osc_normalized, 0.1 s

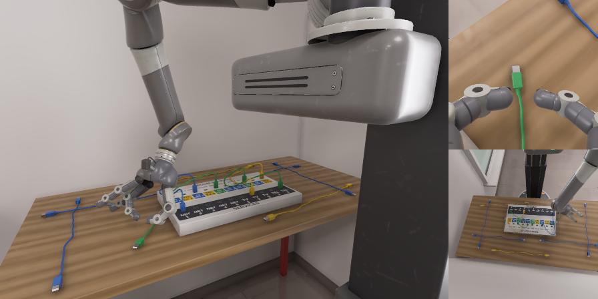R 431 277 58, -30 50 -81, 76 64 12, 22, tips 0 -24 158, 30 125 157, 0 22 160, -30 124 158. Base. Camera -217 405 404, 83 -50 -23, -52 -85 -1

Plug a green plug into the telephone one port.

[0.000, 0.004, -0.024, -0.010, -0.002, 0.017, 0.71, 0.000, 0.000, 0.000, 0.000, 0.000, 0.000, 0.000, 0.000, 0.000, 0.000, 0.000, 0.000, 0.000, 0.000, 0.000]
